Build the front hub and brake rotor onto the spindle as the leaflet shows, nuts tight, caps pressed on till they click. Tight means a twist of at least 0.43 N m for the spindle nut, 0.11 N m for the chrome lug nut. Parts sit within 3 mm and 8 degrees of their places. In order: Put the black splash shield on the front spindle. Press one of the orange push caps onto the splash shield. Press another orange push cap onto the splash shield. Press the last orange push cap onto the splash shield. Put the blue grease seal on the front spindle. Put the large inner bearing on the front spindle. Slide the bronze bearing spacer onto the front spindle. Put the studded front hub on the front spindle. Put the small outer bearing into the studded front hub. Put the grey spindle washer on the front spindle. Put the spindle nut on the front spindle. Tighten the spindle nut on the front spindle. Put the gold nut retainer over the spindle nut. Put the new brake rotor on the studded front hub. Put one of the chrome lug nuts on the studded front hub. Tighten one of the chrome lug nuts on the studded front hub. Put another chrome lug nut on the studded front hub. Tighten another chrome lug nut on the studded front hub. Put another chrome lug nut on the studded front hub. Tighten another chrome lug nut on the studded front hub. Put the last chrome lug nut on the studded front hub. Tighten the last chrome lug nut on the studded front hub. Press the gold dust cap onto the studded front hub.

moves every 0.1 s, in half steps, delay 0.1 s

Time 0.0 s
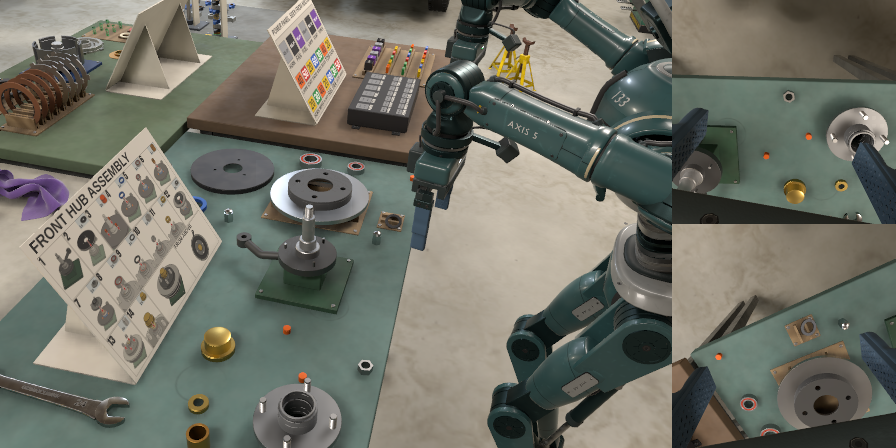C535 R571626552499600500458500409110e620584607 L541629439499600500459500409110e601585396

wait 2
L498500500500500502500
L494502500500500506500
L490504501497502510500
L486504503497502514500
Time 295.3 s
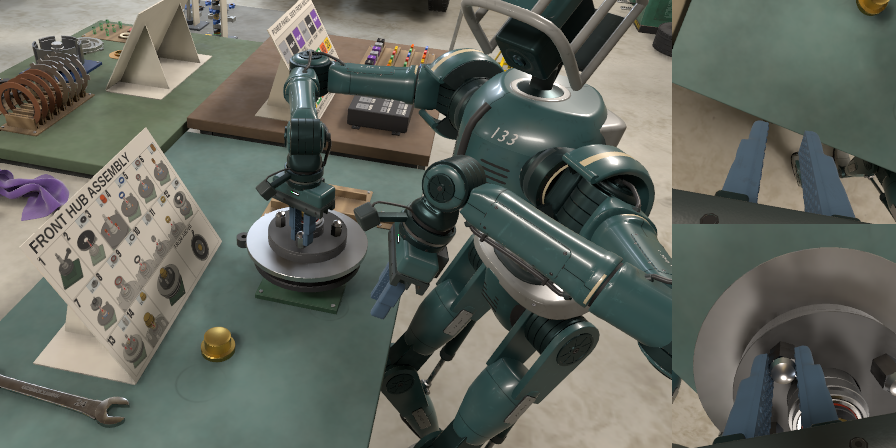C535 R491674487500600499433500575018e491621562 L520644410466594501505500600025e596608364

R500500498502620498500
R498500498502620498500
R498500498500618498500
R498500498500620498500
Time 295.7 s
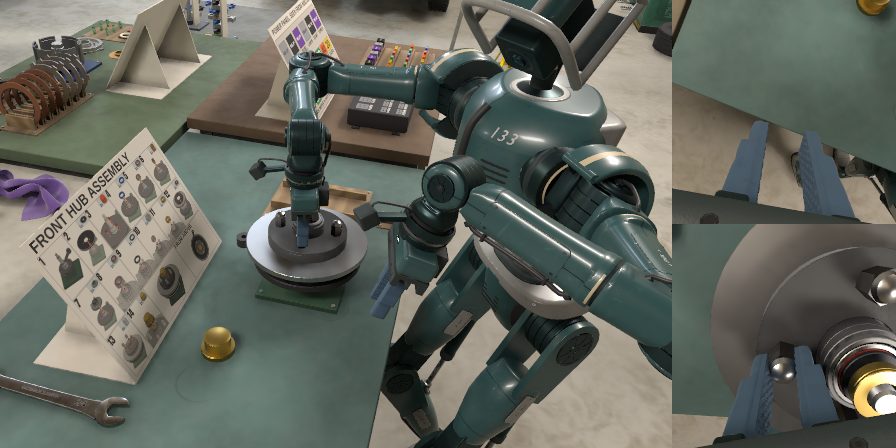C535 R491674486500600500514500599018e491622561 L520644410466594501505500600025e596608364

R498500498502618498500
R498500500502618498500
R498500500500612498500
R498500500500570498500
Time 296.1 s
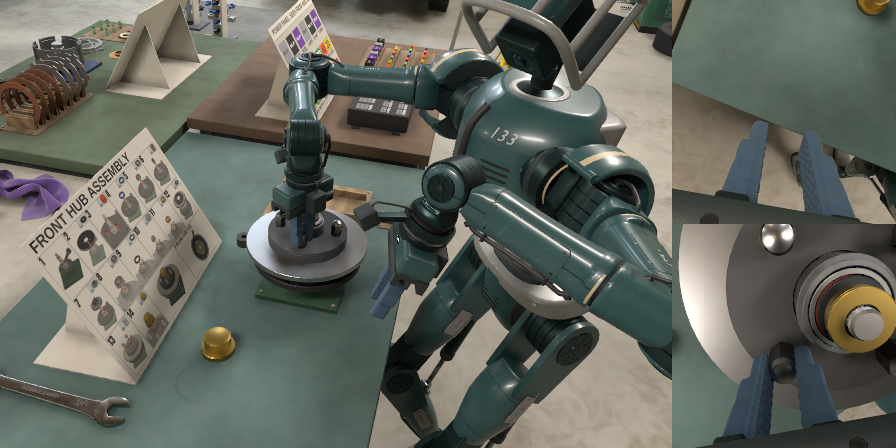C535 R491674486500600500585500553018e491622561 L520644410466594501505500600025e596608364

R500500500500526498500
hold
hold
R500500500500500498510
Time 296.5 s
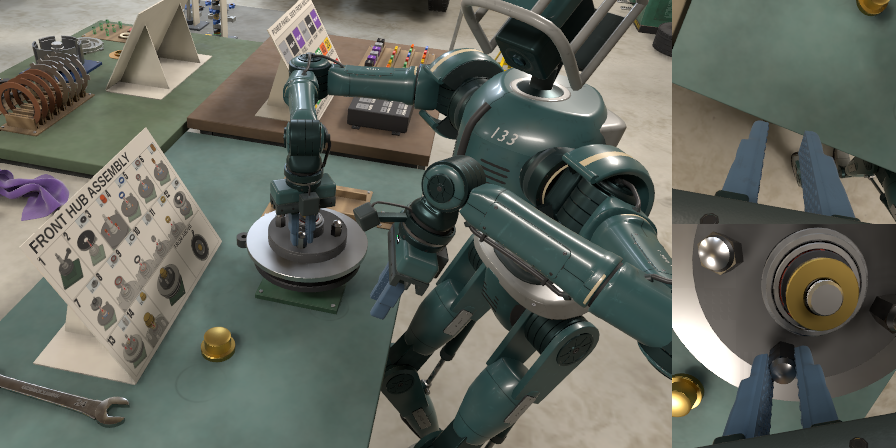C535 R491674486500600500594500534018e491622561 L520644410466594501505500600025e596608364

R500500500500500498507
hold
R500500500
R500498500500492500500
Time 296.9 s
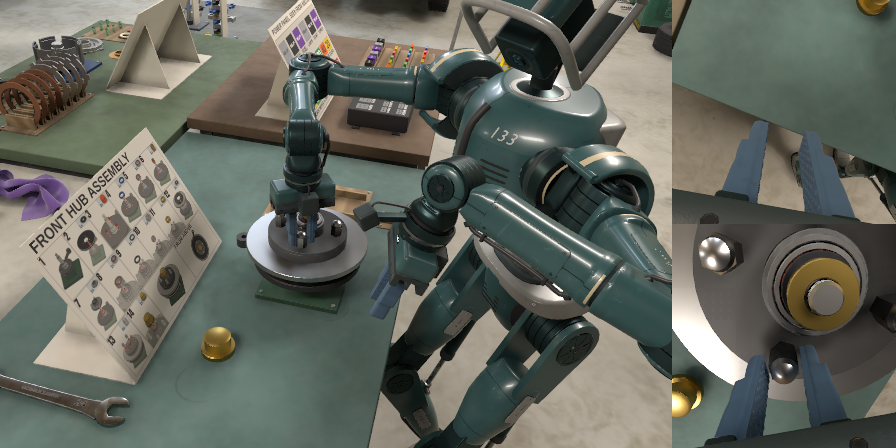C535 R491674486500600500594500534025e491622561 L520644410466594501505500600025e596608364

R500488500500454500500
R500478500500412500500e498480500
R500478500500390500500
R500482502498386500500
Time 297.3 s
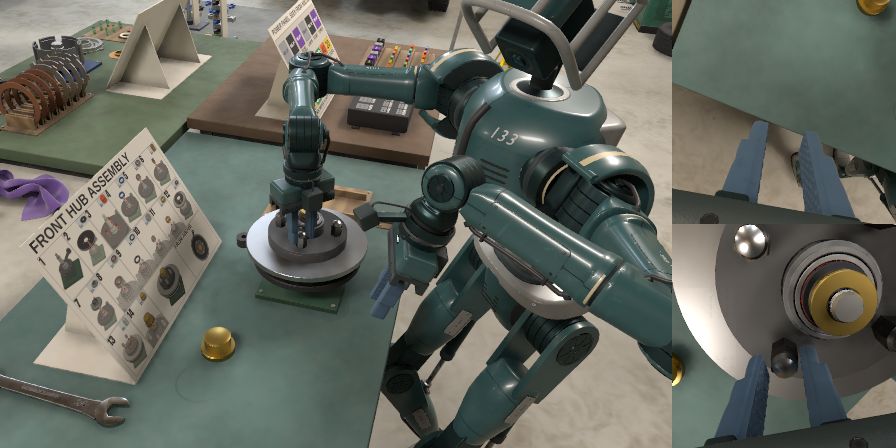C535 R491671486500600500571500570025e491620561 L520644410466594501505500600025e596608364

R500490502498386500500
R500498502500388500500
R500500500500386500500
R500500500498386500500
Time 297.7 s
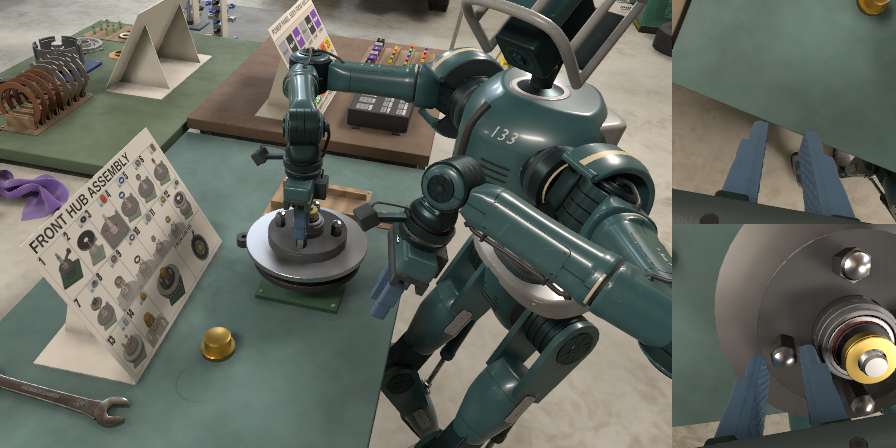C535 R491669487500600500505500600025e491620561 L520644410466594501504500600025e596608364

R500500500498386500500
R500500500498386500500
R500500500498388500500
R498500500498388500500
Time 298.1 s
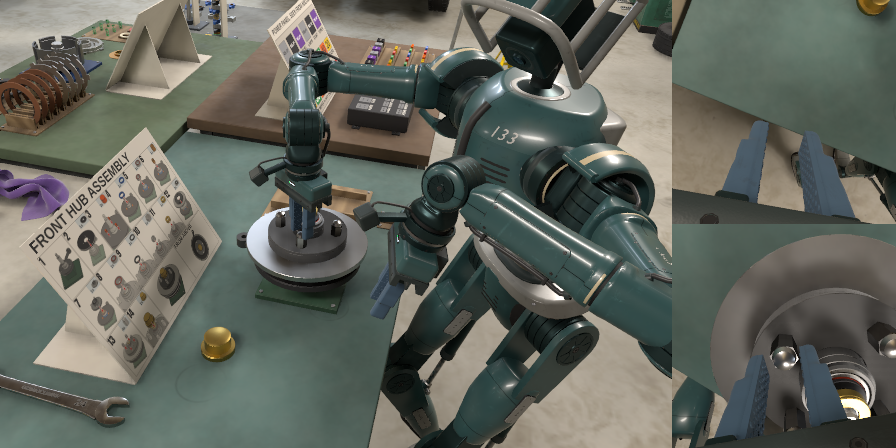C535 R491669486501600500423501563025e491621561 L520644410466594501504500600025e596608364

R498500502500386500500
R500500500500386500500e498492500
R500500500498386500500
R500502500498386500500
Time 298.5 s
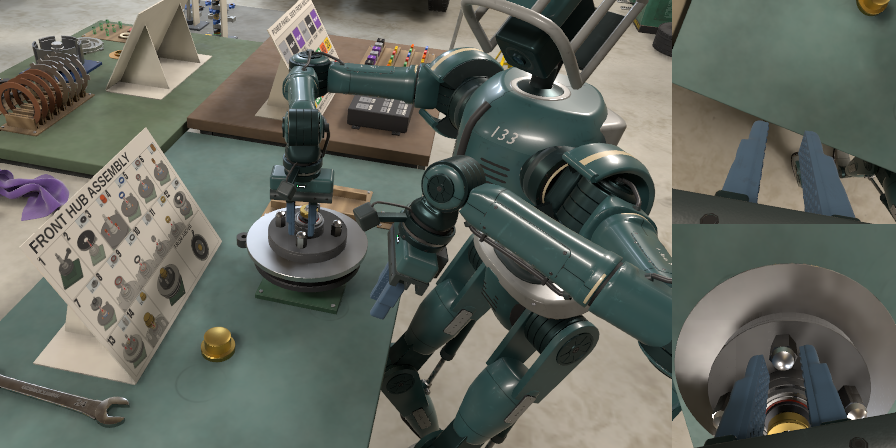C535 R491669487500600500401500485025e491620561 L520644410466594501504500600025e596608364

R498508500498386500500
R498514498498386500500
R500520498498386500500
R502524500500394500500
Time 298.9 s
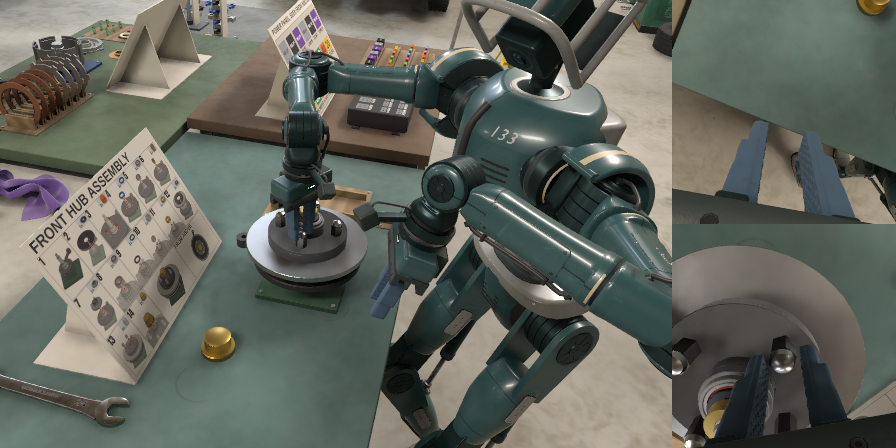C535 R490671486500600500445500417025e491622561 L520644410466594501505500600025e596608364

R500516500500432500500
R500506500500474500475
R500500500
hold
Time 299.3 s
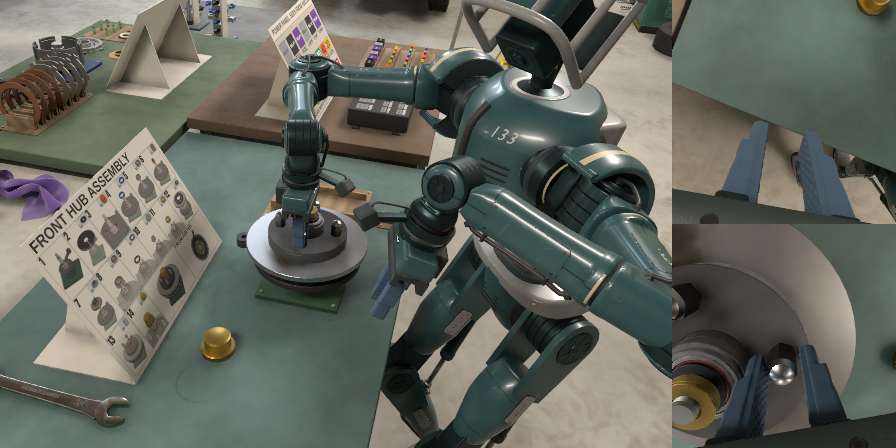C535 R491674487500600500483500401019e491623561 L520644410466594501505500600025e596608364

hold
hold
hold
R500500500500546500500
R500500500500594500500
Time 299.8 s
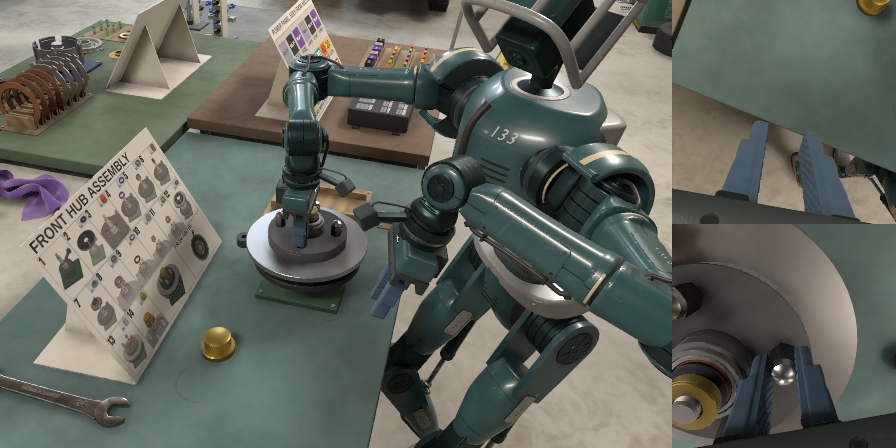C535 R491674487500600500479500402018e491623561 L520644410466594501505500600025e596608364

R500500500500612500500
R500500500502612500500
R500500500502612500500e500496500
R500500500502614500500
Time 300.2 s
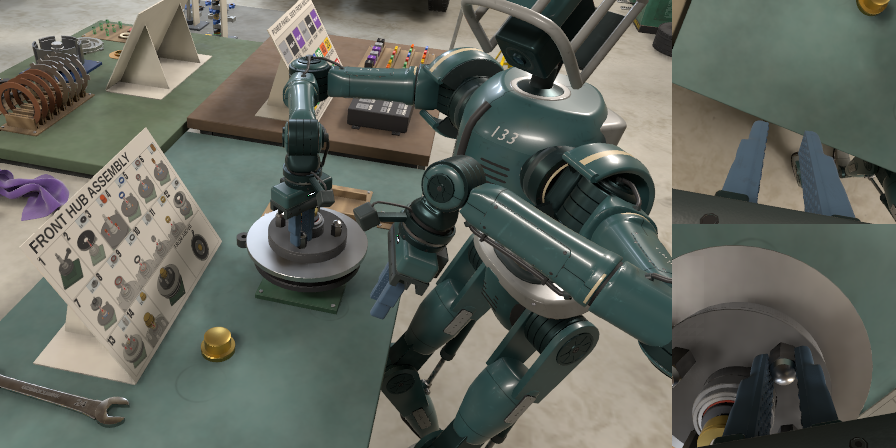C535 R491674487500600500421500439018e491624562 L520644410466594501505500600025e596608364

R500500498502614500500
R500500498502612500500
R500500498502612498500
R500500498502614498500
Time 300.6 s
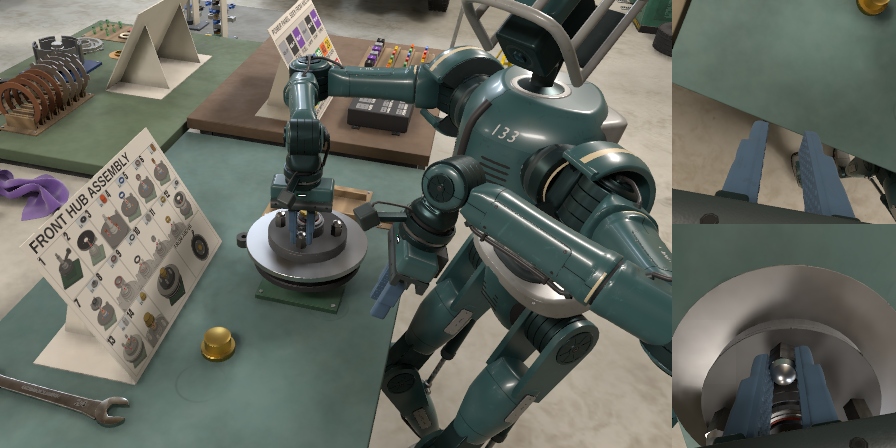C535 R491674487500600499402500517018e492624562 L520644410466594501505500600025e596607364

R500500498502614498500e498494494
R500500498502614498500
R500500498502612498500
R500500498502608498500
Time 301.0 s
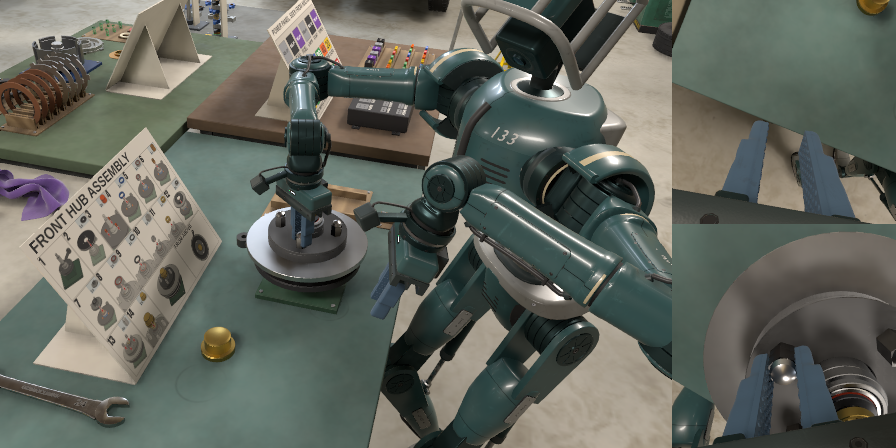C535 R491674487499600499446500584018e491624562 L521644410466594501505500600025e596608364

R500500498502578498500
R500500498500544498500
R500500498500528498500
R500500498500524498500
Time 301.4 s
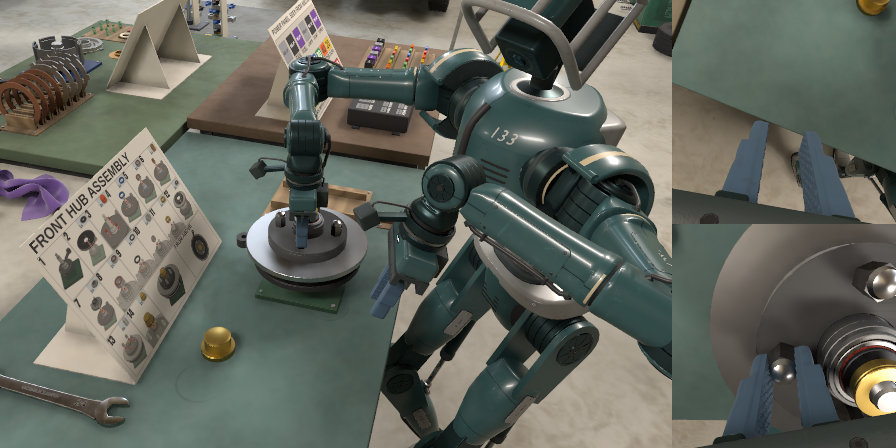C535 R491674487500600500501500600018e491624561 L520644410466594501505500600025e596608364

hold
R500500498
R500500498500504500500
hold
hold
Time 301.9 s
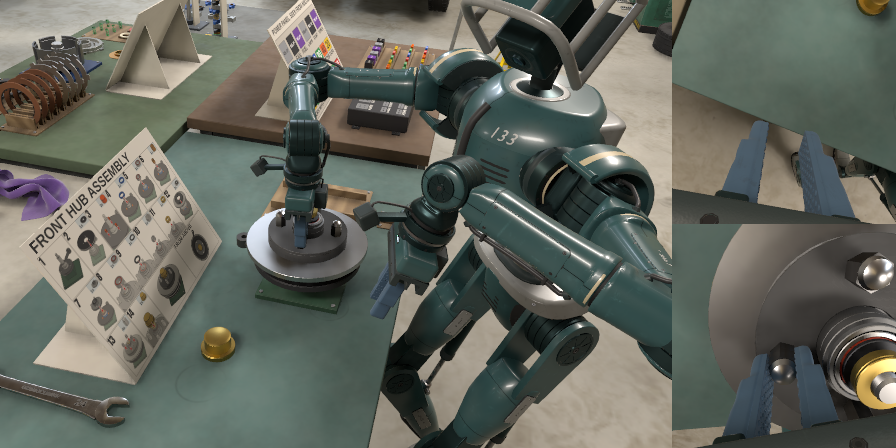C535 R491674487500600500511500599018e491624561 L520644410466594501505500600025e596608364

R502500498500502498510
R502500498500502498507
R500500498
hold
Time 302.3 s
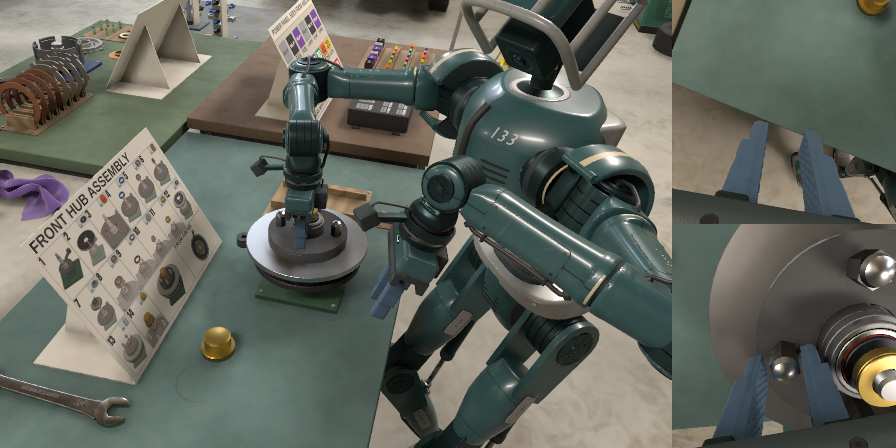C535 R491674486501600500511500599025e491624561 L520644410466594501504500600025e596608364

hold
hold
R500478500
R500454500500498500540
R500436500500486502540
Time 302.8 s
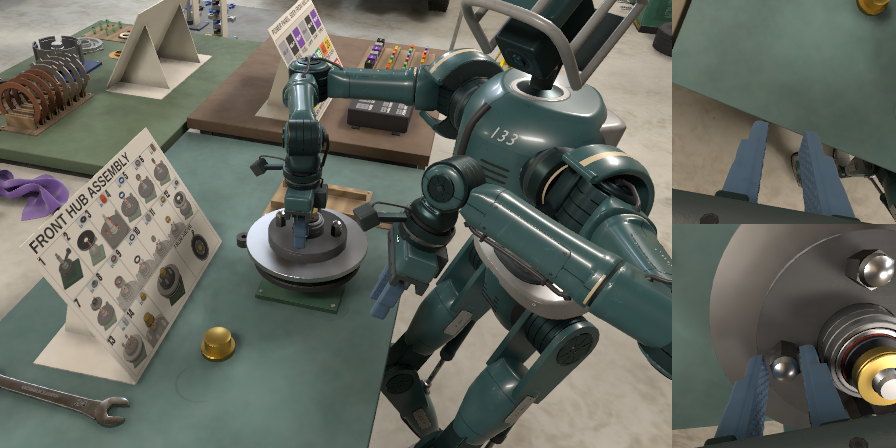C535 R491671486501600500512500599025e491622561 L520644410466594501505500600025e596608364

R501432508500468500540
R507456539500440500534
R513488569500422500500
R515516567500432500500
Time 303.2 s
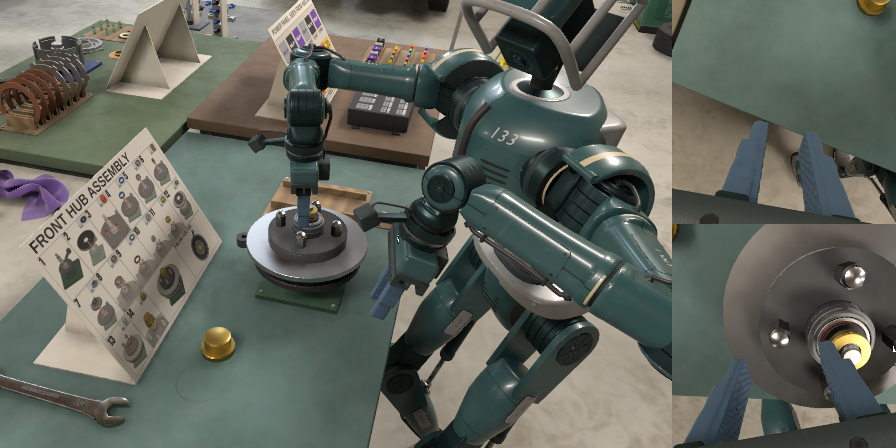C535 R492660491500600500479500598061e493618568 L520644410466594501505500600025e596608364

R511530543500458500500
R504540520500480498500
R501544510
R502544504500500500500
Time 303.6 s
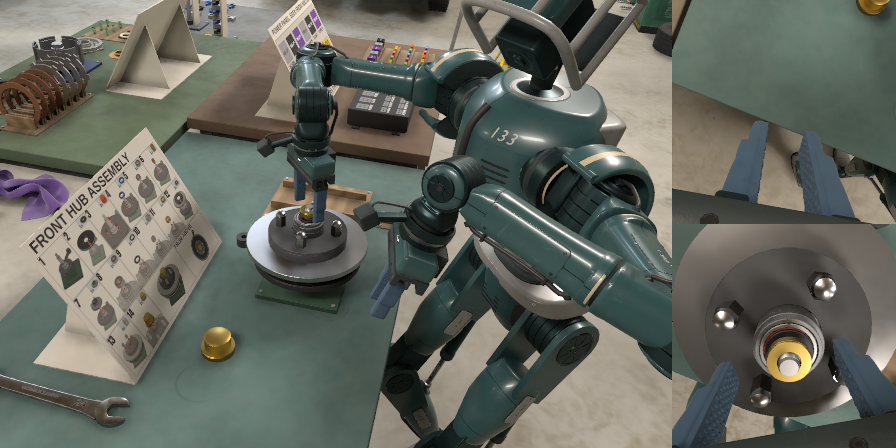C535 R494667500501600500454500589072e495623574 L520644410466594501504500600025e596608364

R502538500500500500480
R500524498
hold
hold
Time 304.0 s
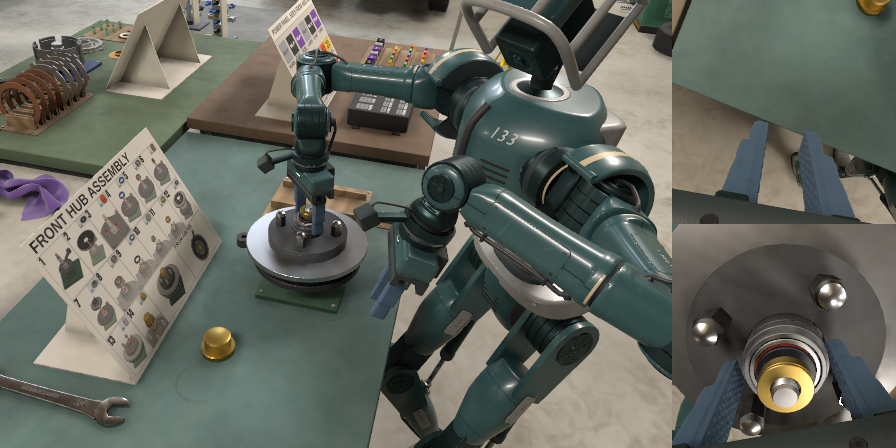C535 R494673500500600500454500589062e495625575 L520644410466594501505500600025e596608364

hold
hold
R500504498500500500510
hold
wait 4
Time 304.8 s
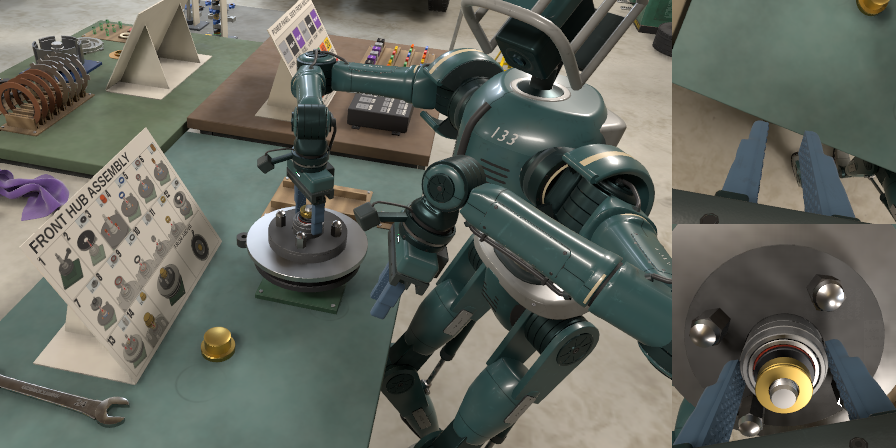C535 R494673500500600500454500589066e495625575 L520644410466594501505500600025e596608364

hold
hold
hold
hold
R500478502 L485512509502502500539
